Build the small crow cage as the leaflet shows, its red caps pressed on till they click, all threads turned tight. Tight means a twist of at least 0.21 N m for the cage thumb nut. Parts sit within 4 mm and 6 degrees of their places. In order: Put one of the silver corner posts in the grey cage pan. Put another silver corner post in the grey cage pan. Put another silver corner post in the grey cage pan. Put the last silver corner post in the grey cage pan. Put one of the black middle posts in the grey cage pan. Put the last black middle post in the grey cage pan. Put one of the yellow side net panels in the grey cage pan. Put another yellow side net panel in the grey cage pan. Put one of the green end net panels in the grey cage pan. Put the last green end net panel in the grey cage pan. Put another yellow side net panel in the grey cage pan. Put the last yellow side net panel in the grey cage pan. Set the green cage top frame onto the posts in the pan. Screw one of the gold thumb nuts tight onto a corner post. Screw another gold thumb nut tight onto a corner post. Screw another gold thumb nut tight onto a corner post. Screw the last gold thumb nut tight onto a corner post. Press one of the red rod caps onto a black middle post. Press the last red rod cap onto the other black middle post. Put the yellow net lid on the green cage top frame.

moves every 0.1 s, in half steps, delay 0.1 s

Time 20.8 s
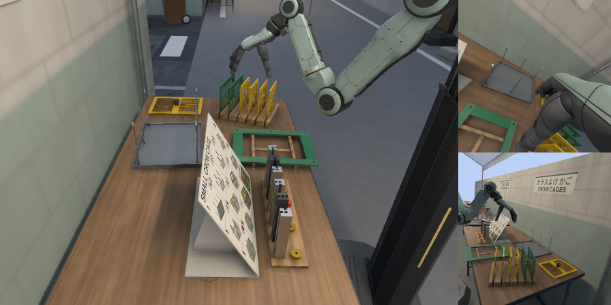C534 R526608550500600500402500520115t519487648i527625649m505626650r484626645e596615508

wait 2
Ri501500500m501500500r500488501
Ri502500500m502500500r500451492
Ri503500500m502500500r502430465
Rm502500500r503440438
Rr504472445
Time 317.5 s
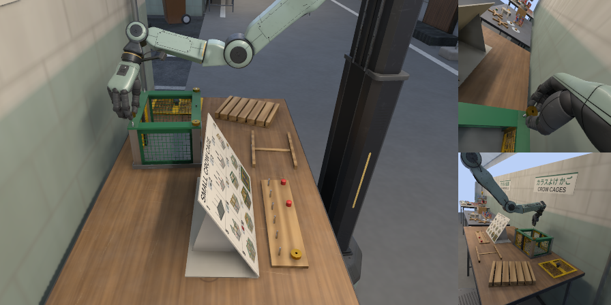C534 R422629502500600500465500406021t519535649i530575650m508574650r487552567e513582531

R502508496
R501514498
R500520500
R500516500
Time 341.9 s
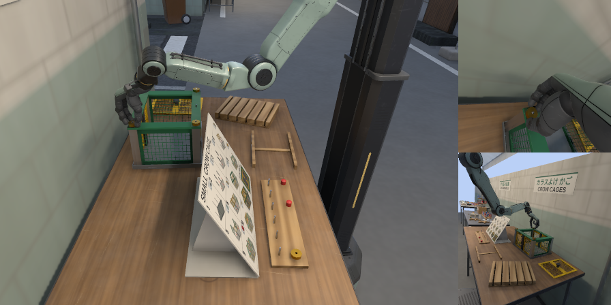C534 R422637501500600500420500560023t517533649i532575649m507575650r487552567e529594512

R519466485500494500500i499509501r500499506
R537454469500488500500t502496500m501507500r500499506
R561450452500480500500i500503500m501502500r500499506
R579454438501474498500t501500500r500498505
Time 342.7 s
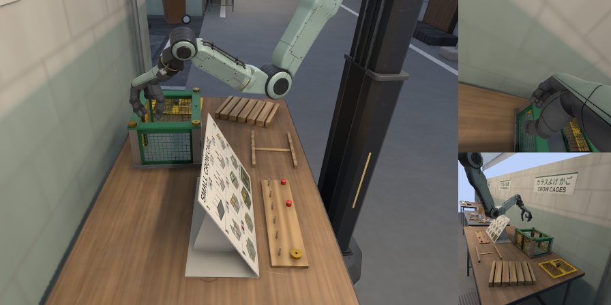C534 R445619483500600500407499538041t519526649i531586650m508586650r487548579e543602509

R597472423499470497500
R598480421501468498500
R601490420501468498500
R601498420499468497500
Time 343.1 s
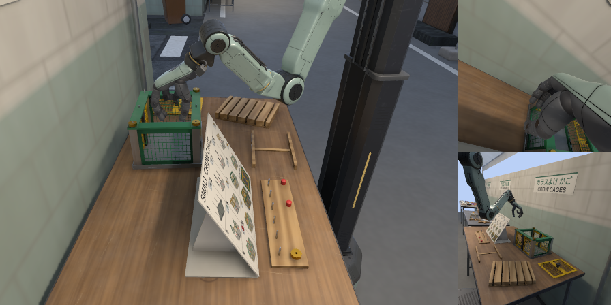C534 R466613466499600500401499516041t519526649i531586650m508586650r487548579e554605507

R600500422499468497500
R601500420499468497500
R602502418499468497500
R601504420499468497500
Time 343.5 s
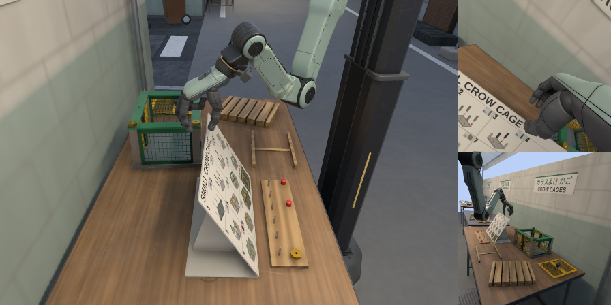C534 R488612448499600500400499492041t519526649i531586650m508586650r487548579e564608505

R598510421499468497500
R595518424499468497500
R588538429499470497500
R581560435499474497500
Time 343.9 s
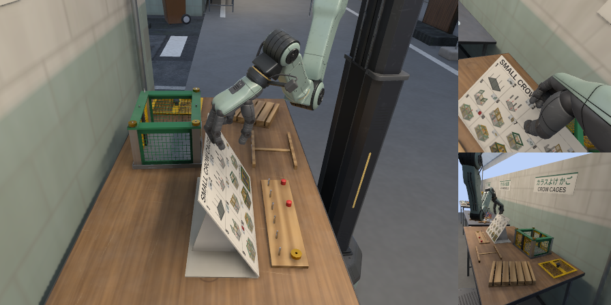C534 R510614431500600501405500469041t519526649i531586650m508586650r487548579e571609504

R575580441498476499500
R571592445498478499500
R568598446498478499500
R569598445498478499500
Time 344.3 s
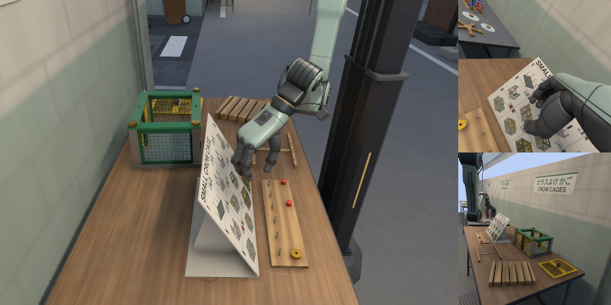C534 R526630418500600501412500452041t519526649i531586650m508586650r487548579e578611508

R569598445498478499500
R568596446498478499500
R566594450498480499500
R561590452498480499500
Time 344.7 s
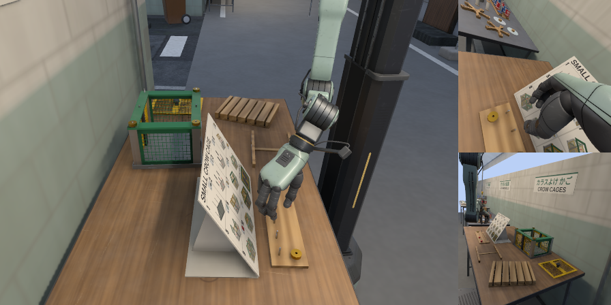C534 R541651406499600501422500438041t519526649i531586650m508586650r487548580e581611510

R550578462496484498500
R535564475497490496500
R520544487499494497500
R507524495
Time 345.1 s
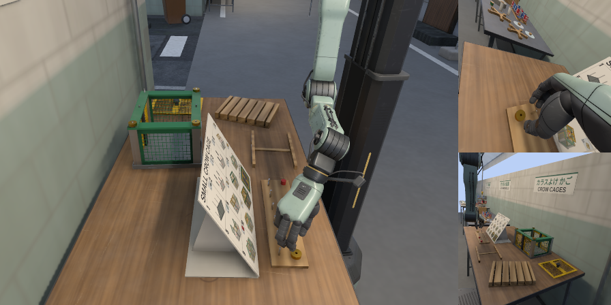C534 R552668398500600501429501429041t519526649i531586650m508586650r487548580e583611507

hold
hold
hold
hold
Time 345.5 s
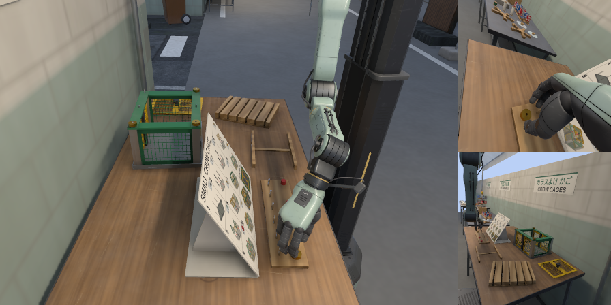C534 R553671397501600501430501428041t519526649i531586650m508586650r487548580e583610507

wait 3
R501508498499500502500
R501516498
R501524498497498501500
R501530498
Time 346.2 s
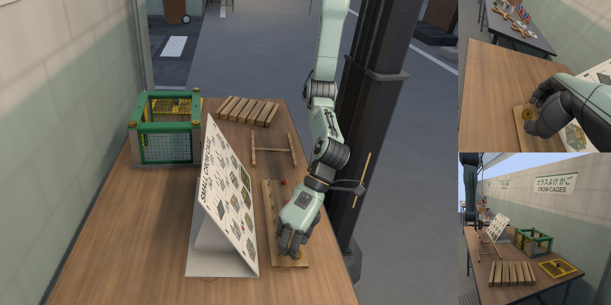C534 R553673397500600500430500428041t519526649i531586650m508586650r487548580e583610507

R500528500500500500500
R500518500
R500508500
hold
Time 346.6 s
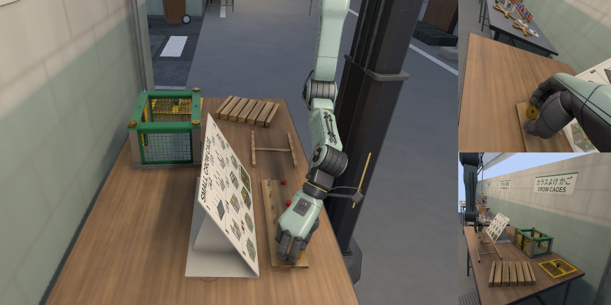C534 R553678397500600500431500428041t519526649i531586650m508586650r487548580e583610506

hold
Rt500504500i500496500m500497500
Rt500505500i500495500m500495500
Rt500505500i500495500
Rt500505500i500494500m500495500
Rt500505500i500495500m500495500
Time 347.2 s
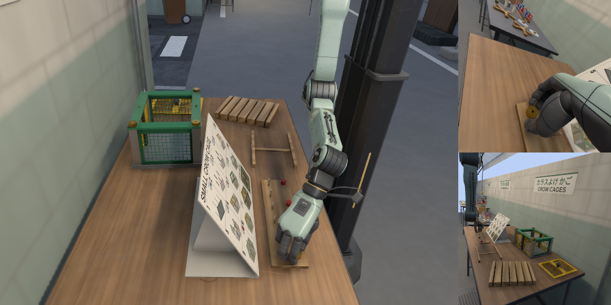C534 R553678397500600500431500428033t519530649i531581650m508582650r487548580e583610506

Rt500505500i500494500m500495500
Rt500505500i500494500m500495500
Rt500501500i500499500m500495500
Rt500504499i499497499m500499500
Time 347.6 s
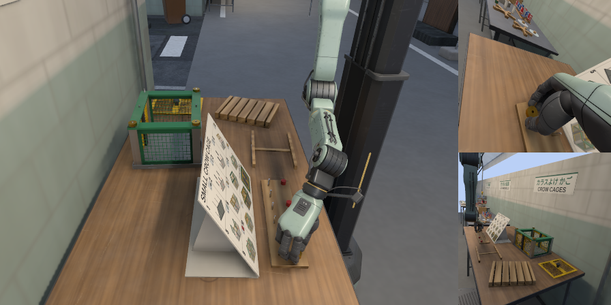C534 R553678397500600500431500428024t519533649i531575651m508576650r487548580e583610506

Rt501512497i499494498m500497498r500500498
Rt502519495i498491497m499494497r500500496
Rt502521494i498490497m499492496
R500494500i498489497m499491497r500500496
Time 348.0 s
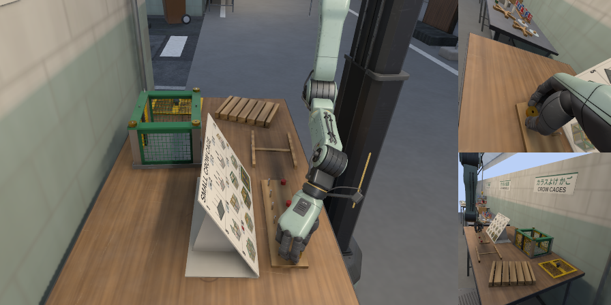C534 R553678397500600500431500428021t519535649i531575650m508575650r487548578e583610506

R500484500r500500497
R497466501r500500497
R494446508r500501497
R485430522
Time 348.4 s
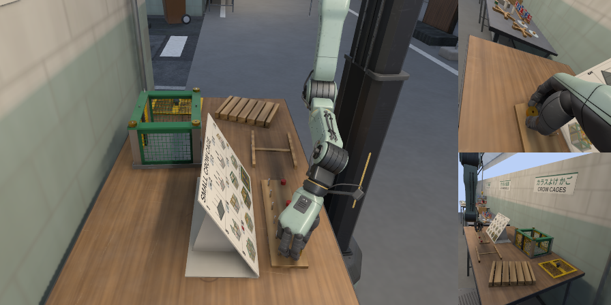C534 R553674397500600500431499428020t519535649i531574650m507575650r487548573e583611507

R473422538r500501497
R459418551
R448418566500502500500r500501497
R444420575500504500500
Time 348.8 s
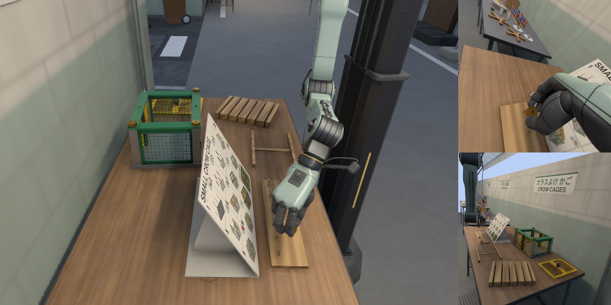C534 R547658404499600499431499428020t519535649i531574650m507575650r487550570e582612513

R441420576
R441418576r500502499
R441420576503504499500
R441420576
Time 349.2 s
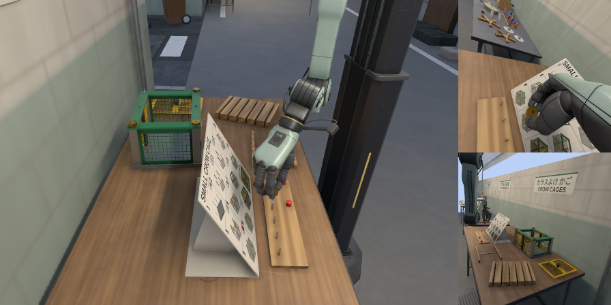C534 R534639421500600498429499429020t519535649i531574650m507575650r487551568e582613521

R442420574
R441420576502502501500
R441420576502504501500
R439428579
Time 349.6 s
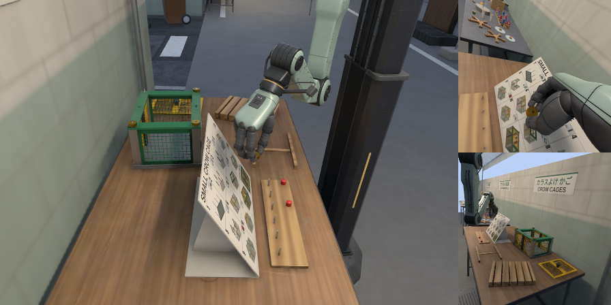C534 R522622437500600498428499431020t519535649i531574650m507575650r487552567e580613522

R435442584
R431462587503502499500
R428480589502504501500
R427492591502506501500
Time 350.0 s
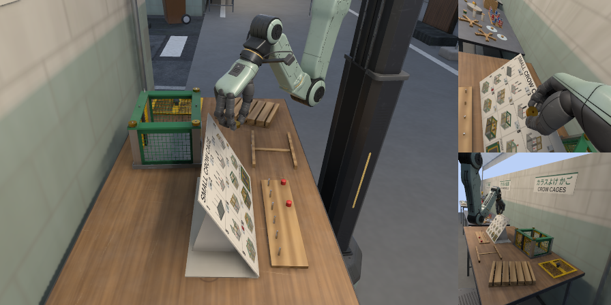C534 R508609456500600499427499432020t519535649i531574650m507575650r487552567e574612520

R429498592
R429498592502504501500
R427500596
R425500599502504501500
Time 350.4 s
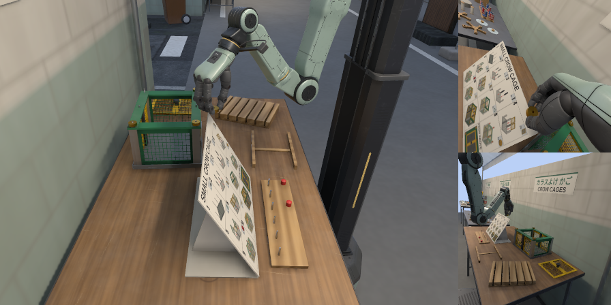C534 R492608476500600499425499434020t519535649i531574650m507575650r487552567e568611523

R423500598502504501500
R423500598502504501500t501519494m500491496
R423500600502504501500
R425500599502504501500
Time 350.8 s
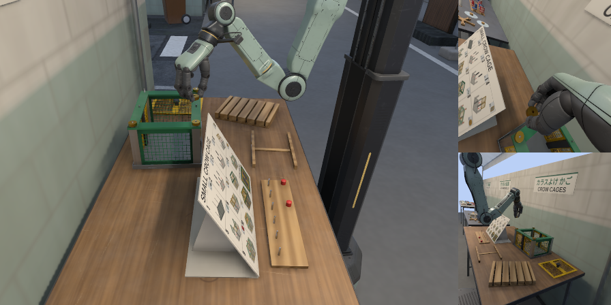C534 R476608498500600499423499436020t519535649i531574650m507575650r487552567e558609528

R425502599502504501500
R424506597502504501500
R424512597502504501500
R427518596
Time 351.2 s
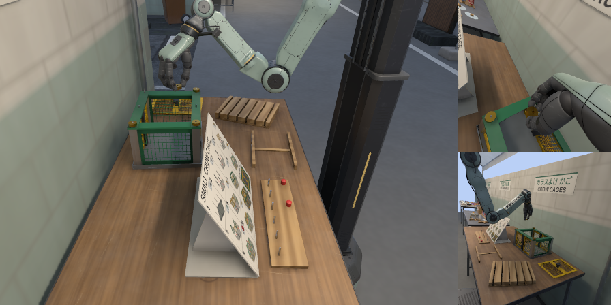C534 R459609520500600499422500438020t518535648i531574650m508575650r487552567e546605535

R427526596502504501500
R427530596
R428530594501504503500
R428530594
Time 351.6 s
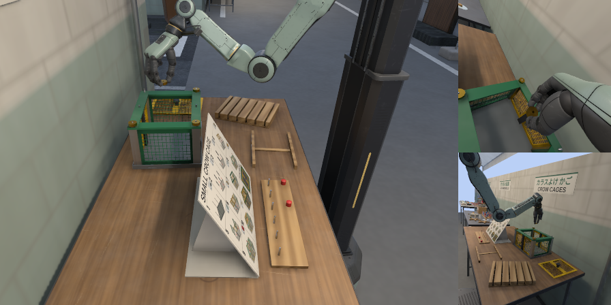C534 R443614542501600499420500439020t518535648i531574650m508575650r487552567e535599544

R430530590503504504500
R432528585
R438526577502504501500
R444526570502504501500
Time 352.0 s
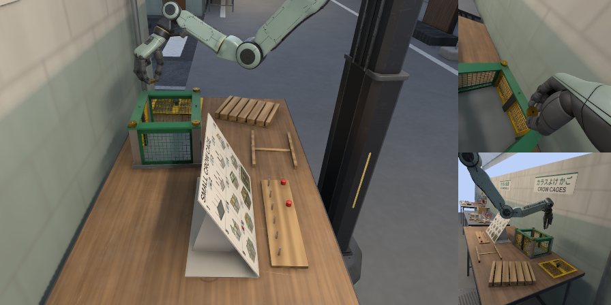C534 R427621562500600499419500441020t518535648i531574650m508575650r487552567e525589554

R455528556
R467526540
R481520522
R491514505
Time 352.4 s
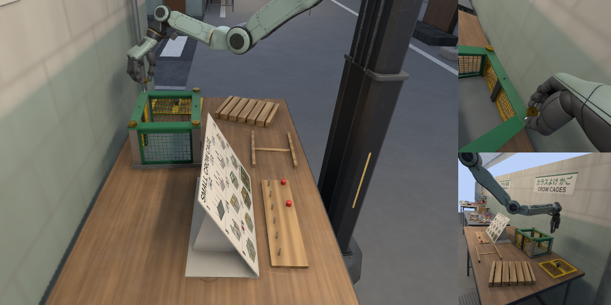C534 R417627575501600499418500443020t518535648i531574650m508575650r487552567e516579562

R497508496
hold
hold
hold
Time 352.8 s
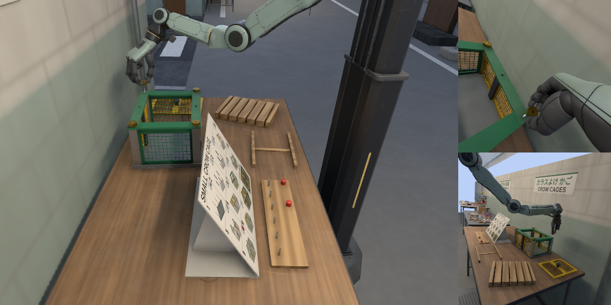C534 R416629576500600500418500443020t518535648i531574650m508575650r487552567e516578562

R500500500t503519495
hold
hold
R501502498
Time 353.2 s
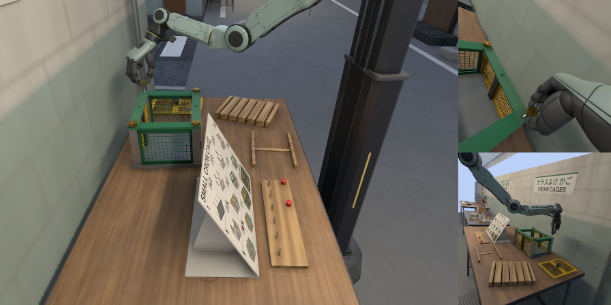C534 R416629576500600500418500443020t519535649i531574650m508575650r487552567e516578562

R502506496
R502510496
R501512498
R501512498
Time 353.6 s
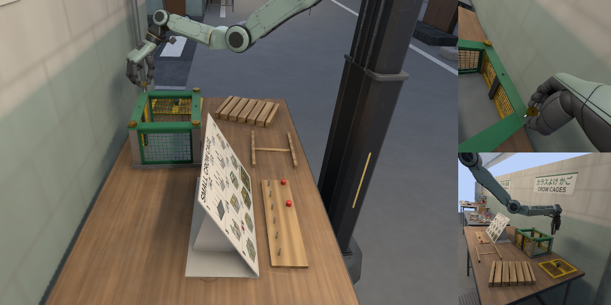C534 R416631576500600500418500443020t519535649i531574650m508575650r487552567e516579562

R500512500
R500510500
R500508500
R502508501
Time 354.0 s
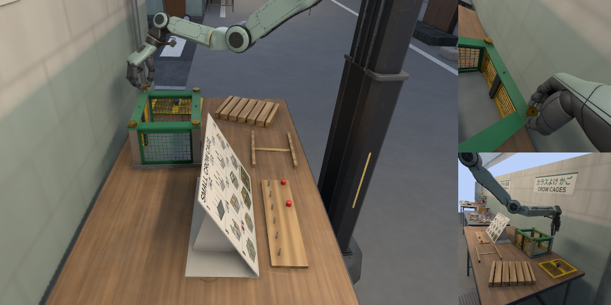C534 R416633576500600500418500443020t519535649i531574650m508575650r487552567e516579562

R502508501
R500506500
hold
hold
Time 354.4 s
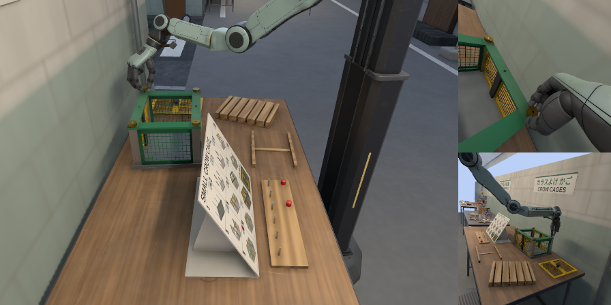C534 R416635576500600500418500443020t519535649i531574650m508575650r487552567e516579562

hold
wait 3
R501504498t502510498i499495498m500495498
R501508498t501500500i500499500m500499500
R500510500t500499500i500501500m500501500
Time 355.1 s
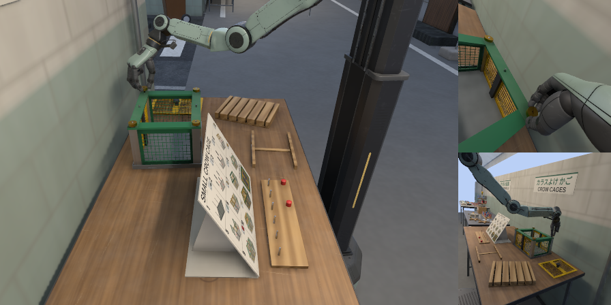C534 R416635576500600500418500443021t519534649i531574650m508575650r487552567e516579562

R500508500i500501500
Ri500501500m500501500
Rt500500499i500501500m500502500
Rt500496500i500505500m500505500r500500501
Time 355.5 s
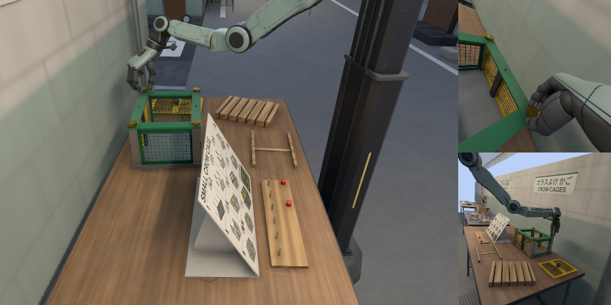C534 R416637576500600500418500443025t519533649i531576650m508576650r487552567e516579562

R500500500500504500500t500493500i500509500m500508500r500498505
R499500502500524500500t500495500i500507500m500506500r500498506
R499502502500546500500t501499500r500499506
R500502500502558501500r500499506
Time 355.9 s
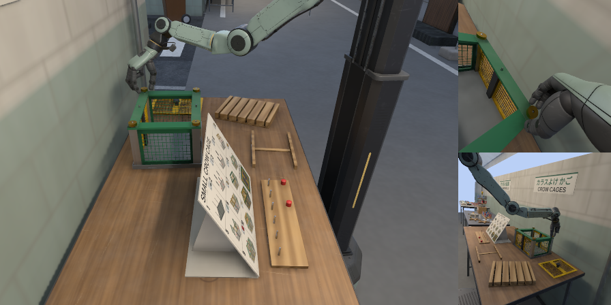C534 R416637576500600499411500453038t519527649i531584650m508584650r487550572e518581561

R501500498502564501500r500499506
R499498497500564500500r500498505
R498500499500562500500
R498500499502562501500
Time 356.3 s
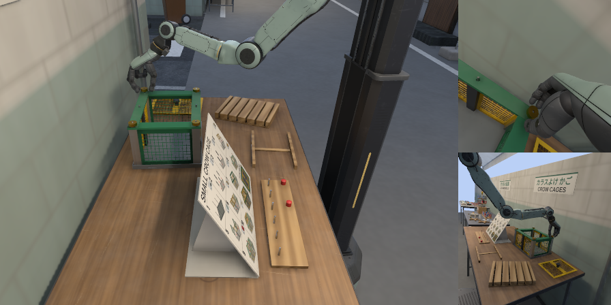C534 R416637576500600499400500500037t520528649i531584650m508584650r487549579e526590553

R500500500502560501500
R500500500502554501500
R495498502505534504500
R487498505506512510500
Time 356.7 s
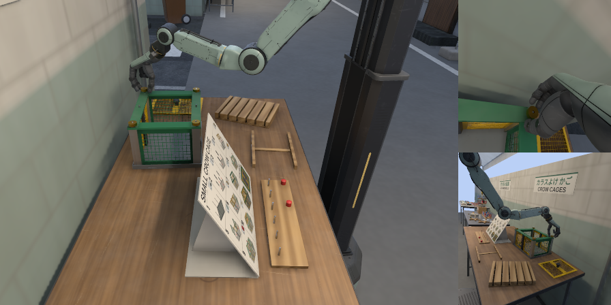C534 R416637576499600500409499541037t520528649i531584650m508584650r487548580e528594546

R478498496
R467498486503500504500t500502500
R454500493
R451500510t502509499
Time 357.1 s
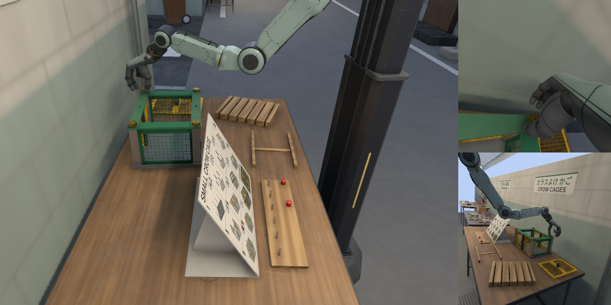C534 R411637575494600503410494543045t519520649i531584650m508584650r487548580e527593545

R465500532t499512498
R486500547t497512498
R513500546
R535500533t495502500
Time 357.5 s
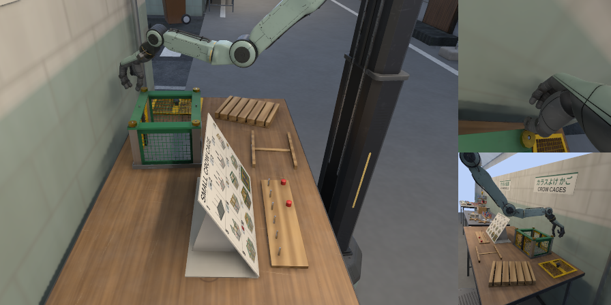C534 R404637581494600503410494543032t521533648i531584650m508584650r487548580e520587547

R543498508t498497501
R541500484t500495501
R529504467t501493501
R512504457t503492501
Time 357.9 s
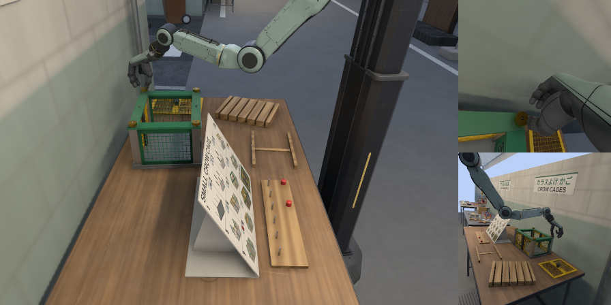C534 R413636582494600503410493543031t516534648i531584650m508584650r487548580e527593548

R488502456t505493501
R466500464t508497501
R453500486t508502501
R450500511t506507500
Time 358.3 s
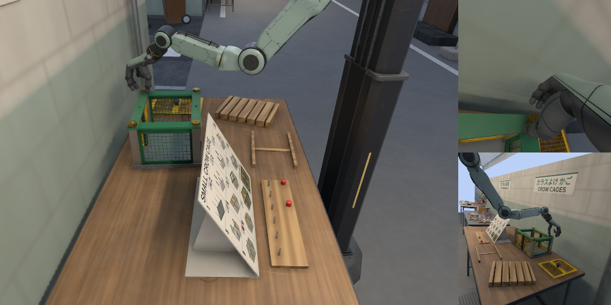C534 R411637574494600503410493543045t519520649i531584650m508584650r487548580e527593544

R466500534t503510499
R484500546t500511499
R510500543t496508499
R533500532t493503499
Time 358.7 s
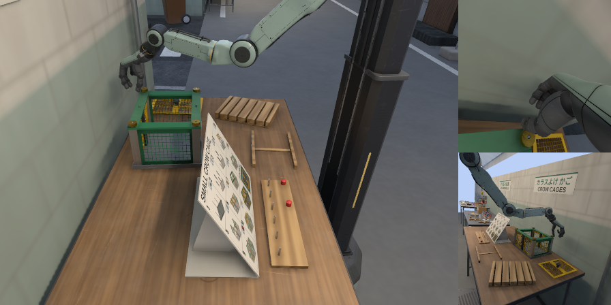C534 R404636581494600503410494543034t527531649i531584650m508584650r487548580e520587547

R544502510t492499500
R544502488t493495501
R533504469t496491501
R515504456t499490502
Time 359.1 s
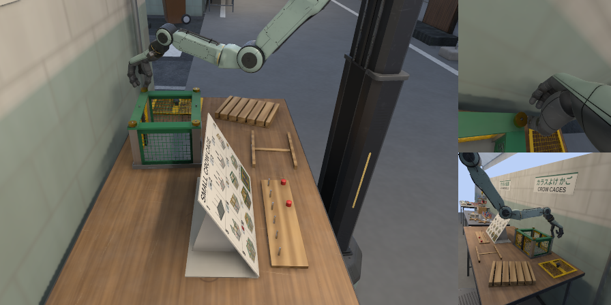C534 R413636582494600503410493543028t517537647i531584650m508584650r487548580e527592548

R488502456t503491501
R465502463t506495501
R453500486t509500501
R451500510t508507500
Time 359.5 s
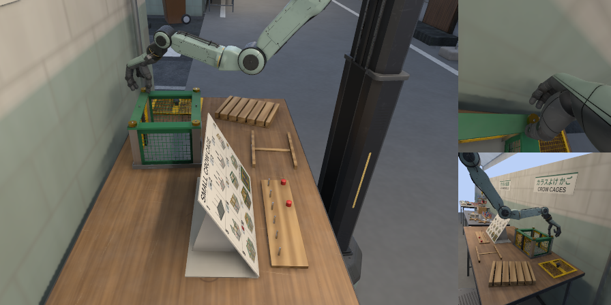C534 R411637575494600503410494543047t515518649i531584650m508584650r487548580e527593545

R464500534t505511499
R484500548t501514499
R510500545t496511499
R533500534t493506499
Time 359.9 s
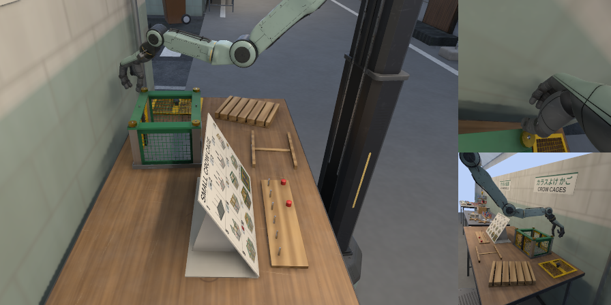C534 R404636581494600503410494543035t527530649i531584650m508584650r487548580e520587547

R546502511t493501500
R545502489t494496500
R531504468t496493501
R513504455t499490502
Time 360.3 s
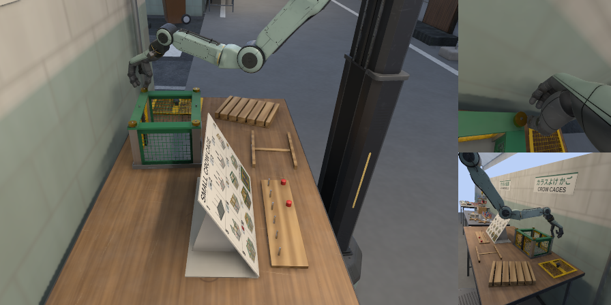C534 R413636582494600503410493543028t517537647i531584650m508584650r487548580e527593548

R489504455t503490502
R466502461t508493502
R452500484t510499501
R449500509t510507500
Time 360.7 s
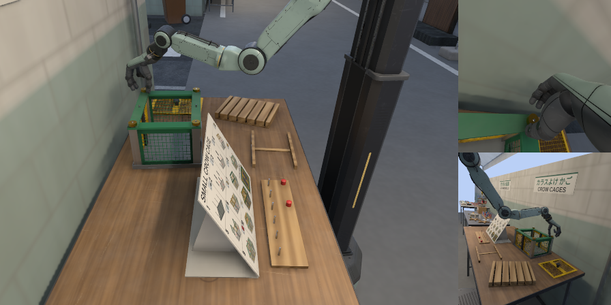C534 R411637574494600503410494543046t515519649i531584650m508584650r487548580e527593545

R464500534t506511499
R485500548t501512499
R511500545t497509499
R533500534t494505499
